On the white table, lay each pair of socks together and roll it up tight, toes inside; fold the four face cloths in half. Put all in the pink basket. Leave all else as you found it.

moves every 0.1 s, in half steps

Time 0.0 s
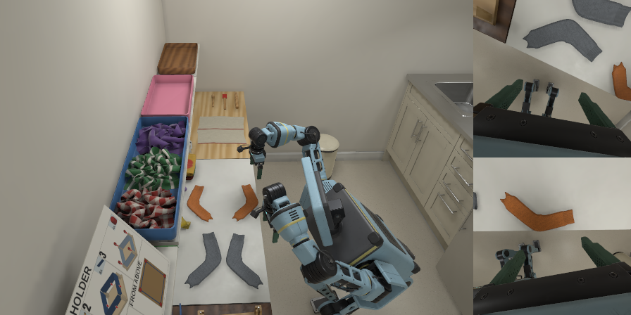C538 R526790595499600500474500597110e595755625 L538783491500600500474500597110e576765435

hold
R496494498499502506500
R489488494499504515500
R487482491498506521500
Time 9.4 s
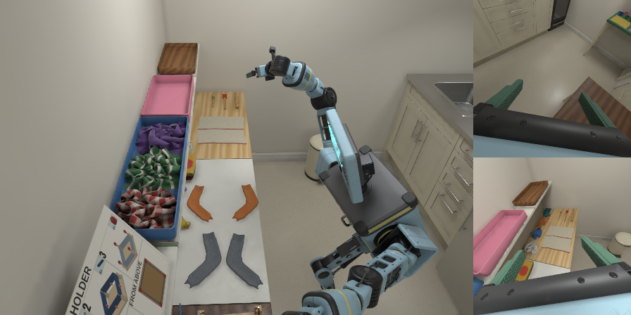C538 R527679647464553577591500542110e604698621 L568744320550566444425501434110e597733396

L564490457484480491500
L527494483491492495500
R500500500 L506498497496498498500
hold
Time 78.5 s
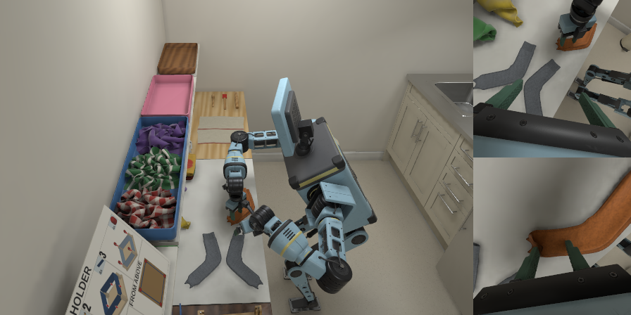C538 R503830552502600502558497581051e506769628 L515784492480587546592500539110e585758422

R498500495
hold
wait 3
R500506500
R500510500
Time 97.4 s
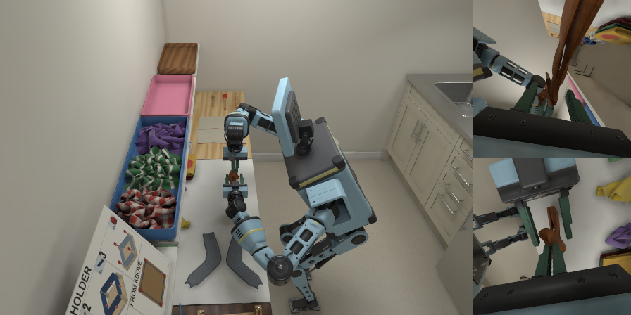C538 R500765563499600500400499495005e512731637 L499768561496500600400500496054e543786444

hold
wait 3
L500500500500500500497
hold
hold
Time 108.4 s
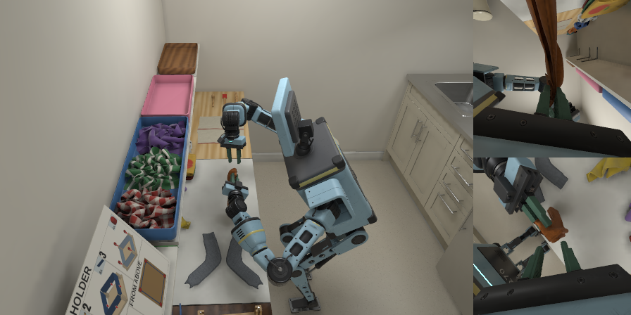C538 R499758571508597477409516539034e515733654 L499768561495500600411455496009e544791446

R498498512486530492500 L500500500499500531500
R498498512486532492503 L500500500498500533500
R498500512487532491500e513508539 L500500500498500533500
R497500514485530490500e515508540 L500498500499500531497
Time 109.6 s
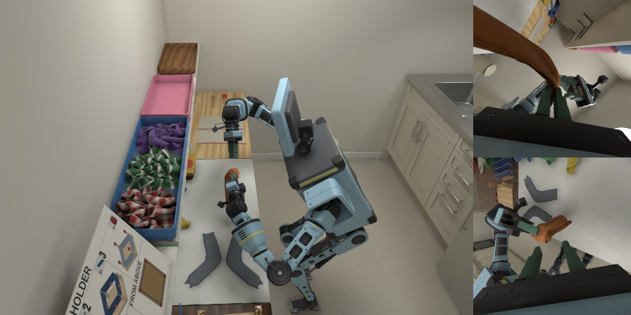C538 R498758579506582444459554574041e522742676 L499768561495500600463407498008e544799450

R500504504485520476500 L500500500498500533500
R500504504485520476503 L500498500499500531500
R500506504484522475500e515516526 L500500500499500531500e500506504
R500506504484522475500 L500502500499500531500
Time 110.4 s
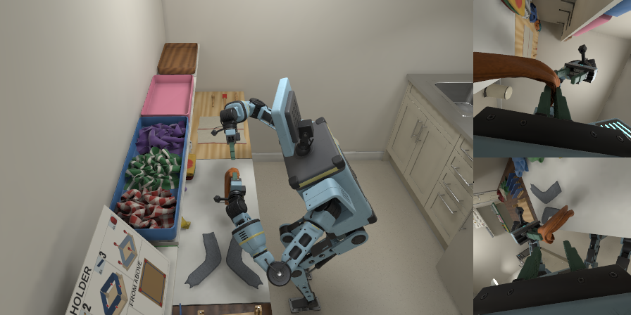C538 R498760580511565425502575566044e528750686 L499768561495500600507400500008e545803452

hold
hold
hold
hold
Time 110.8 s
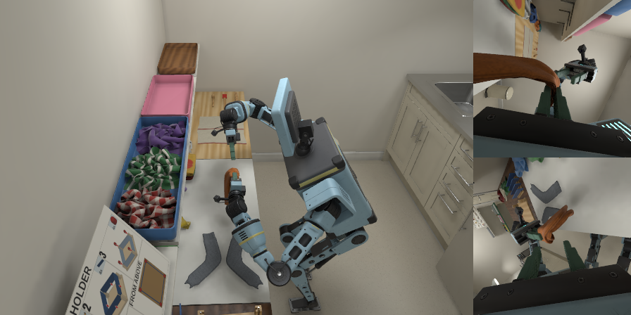C538 R498760580511565425502575566044e528750686 L499768561495500600507400500008e545803452

hold
R499502502492508489503 L500500500500500513500
R498504504486518479500 L500500500499500527500
R496504507484522475500 L499500502499500531500
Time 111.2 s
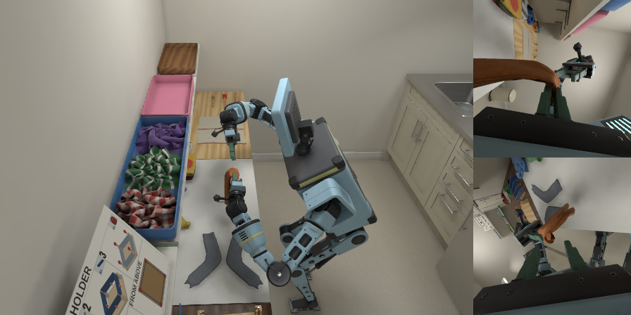C538 R497761581511561421512578562047e529752688 L499768561495500600516401501008e545804453

R497504505485520476500 L501500503499500531500
R497504505485520476500 L500500500498500533500
R497504505485522478500 L500500500498500533500
R497504505483522477503 L500500500499500531500e502506505
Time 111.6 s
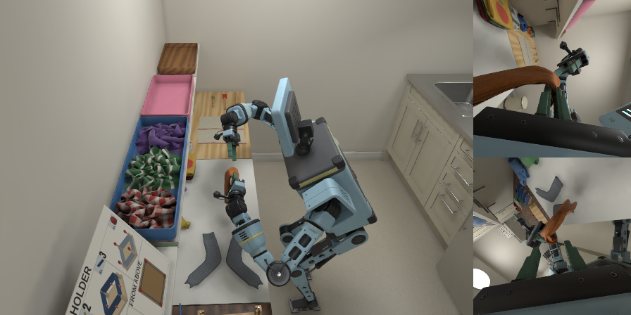C538 R497761582508550414535580549047e533756692 L499768561495500600540408502008e545806455

R497506505484520475504 L500498500501500532500
R497506501487516473500 L500500500499500531500
R498506499489510469500 L500502500499500531500
R501504498488508467500 L500500500498500533500
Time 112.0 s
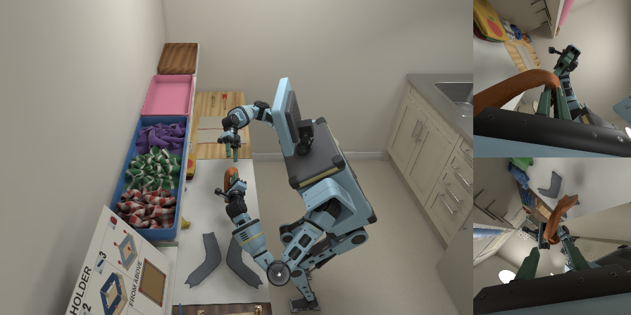C538 R496763582506539408556575536051e536760695 L499768561495500600560420503008e545808456

R502506496488508467500 L500500500498500533500
R502506496487506468500 L502498501499500531500
R500506496487506468503 L500500500499500531500
R500504496490508468500 L500500500499500531500
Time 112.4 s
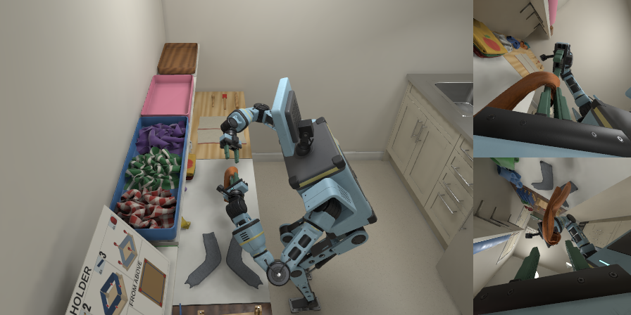C538 R497764581510529405575561526052e536764695 L499768561495500600578437504008e545810458

R500504496490508468504e500530500 L500500500499500531500e500504504
R500506496487506468500 L500500500498500533500
R500508496487506468500e503538499 L500500500498500533500
R499504497488508467500e504538497 L500500500499500531500
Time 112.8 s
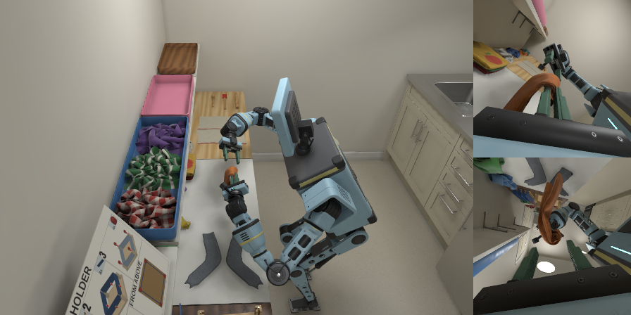C538 R497765581510519402589542518056e537770695 L499768561495500600591458504008e545811459

R500506496488508467500 L500500500499500531500
R500506496487506468500e507536499 L500500500499500531500
R499506497490506468503e506538497 L500500500499500531500
R499506497490506468500 L500500500499500531500
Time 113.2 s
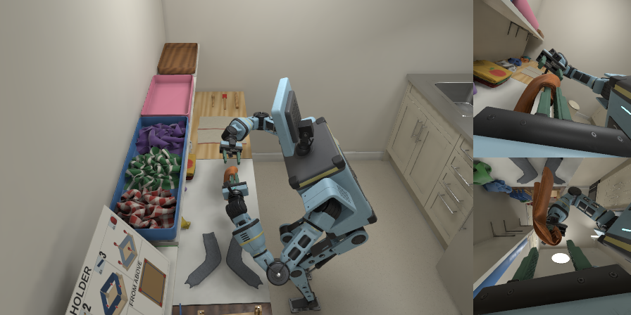C538 R497766580509509401598519510059e538778695 L499768561495500600598480505008e545813461

R497504496489508469500e508532498 L500500500499500531500
R499506497491506475500 L500500500498500524500
R499504497493504483500 L500498500499500518500
L500498500
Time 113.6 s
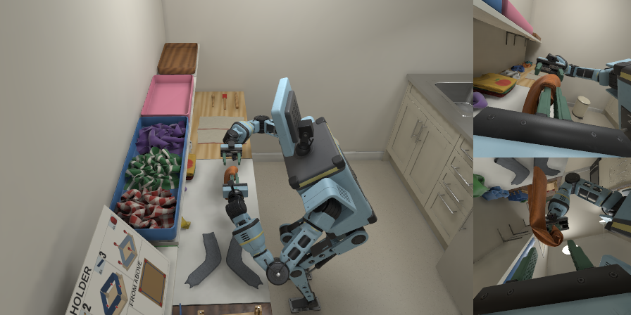C538 R496767579505501400600501505059e540783695 L499768561495500600600499505008e545814462

R500500500
hold
hold
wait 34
R501500494e497512494
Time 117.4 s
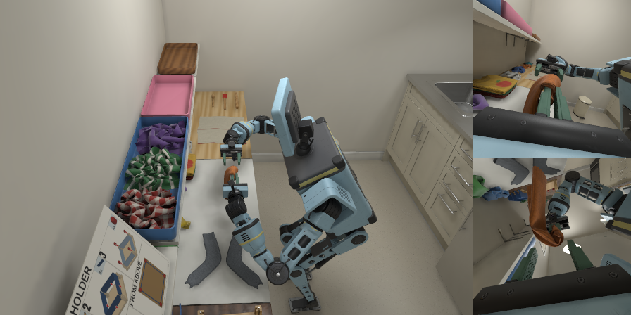C538 R496767579505501400600500505059e540783695 L499768561495500600600500505008e545814463

R500500487e492518489
R501502478e486514484
R503500474498500499503e486510484
R503500472e485506485
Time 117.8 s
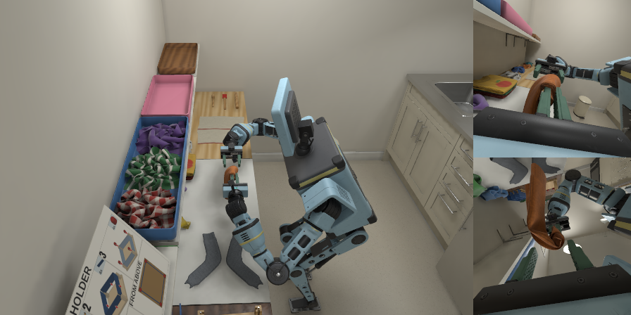C538 R497767575505500400600500505059e537786692 L499768561495500600600500505008e545814463

R502502471e482502483
R501502473e482500483
R501500473500500500496e484498487
R503502474e486500488
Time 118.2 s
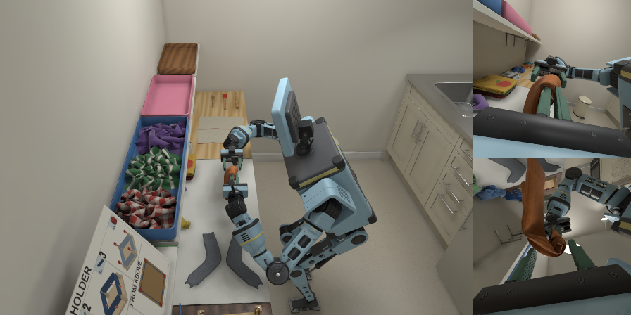C538 R497767569505500400600500505059e534786688 L499768561495500600600500505008e545814463

R505502478500500500496e488500489
R508502481e491500491
R507502488500502500496
R506502494
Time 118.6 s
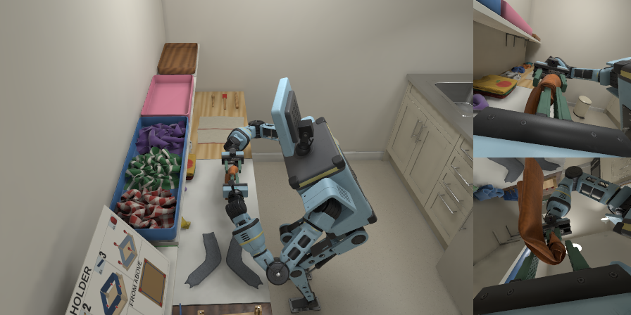C538 R498768565505500400600500505051e532786687 L499768561495500600600500505008e545814463

R504500497500500500496
R503500499
R500500500500500500496
hold
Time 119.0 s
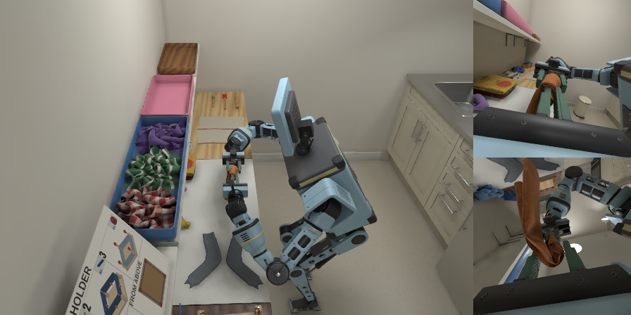C538 R499768564505500400600500505043e532786687 L499768561495500600600500505008e545814463

R500500500500500500496
hold
R500500500500500500496
hold
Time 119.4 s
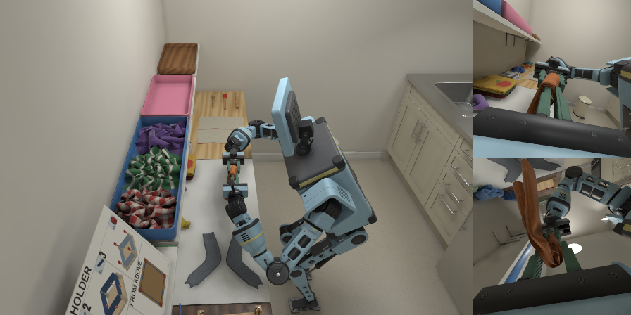C538 R499768564504500400600500504035e532786687 L499768561495500600600500505008e545814463

R500500500500500500497
hold
R500500500500500500497
hold
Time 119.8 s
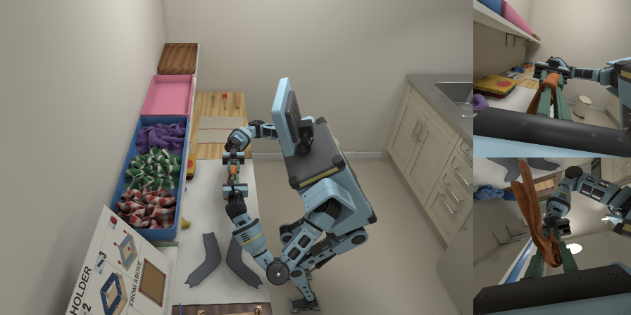C538 R499768564504500400600500504029e532786687 L499768561495500600600500505008e545814463

R500500500500500500497
hold
R500500500500500500497
hold
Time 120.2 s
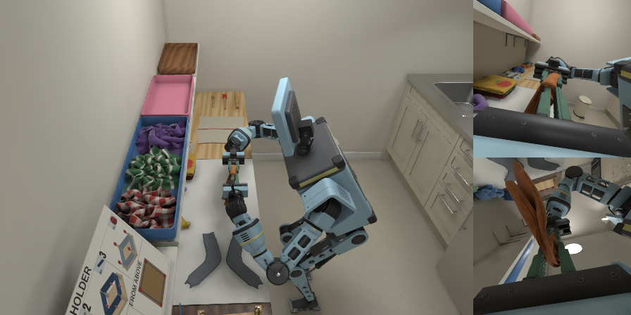C538 R499768564504500400600500504023e532786687 L499768561495500600600500505008e545814463

R500500500500500500497
hold
R500500500500500500497
hold
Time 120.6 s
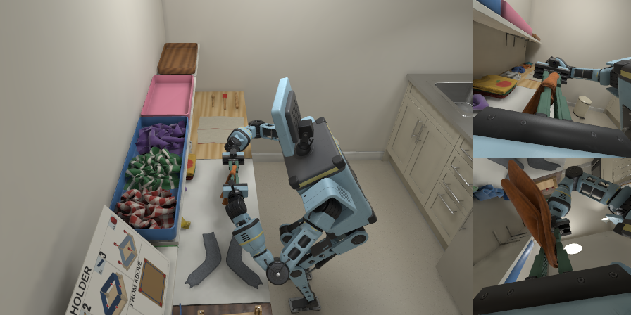C538 R499768564504500400600500504018e532786687 L499768561495500600600500505008e545814463

R500500500500500500497
hold
R500500500500500500497
hold
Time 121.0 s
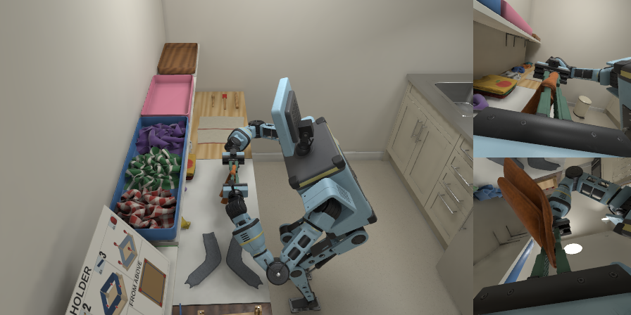C538 R499768564504500400600500504014e532786687 L499768561495500600600500505008e545814463

R500500500500500500497
hold
hold
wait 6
L500500500500500500506
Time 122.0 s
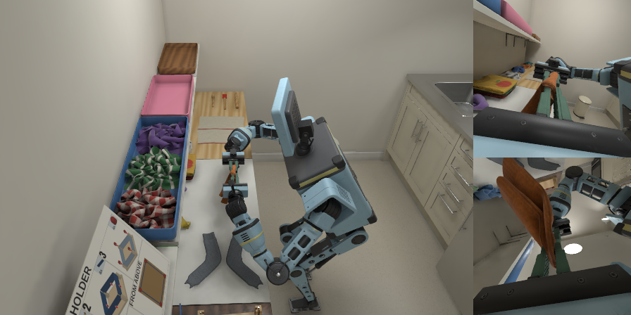C538 R499768564504500400600500504013e532786687 L499768561495500600600500505008e545814463

hold
hold
hold
L501500498
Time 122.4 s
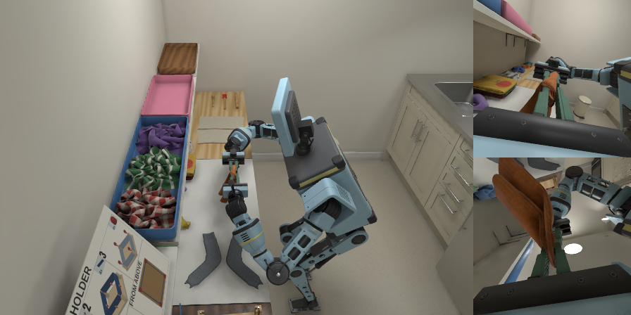C538 R499768564504500400600500504013e532786687 L499768561495500600600500505014e545814463

L500500491
L500500484
L501500478
L502500476
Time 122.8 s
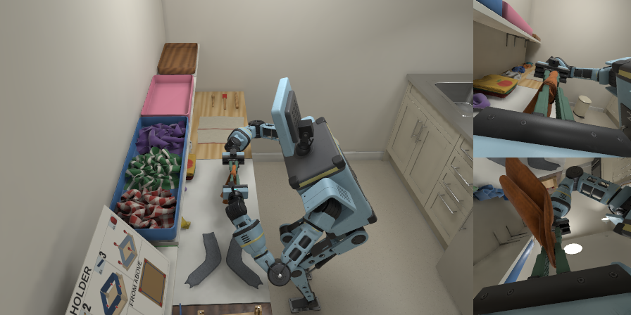C538 R499768564504500400600500504013e532786687 L499768558495500600600500505014e547814461

L502500476
L500500475
L501500473
L501500478
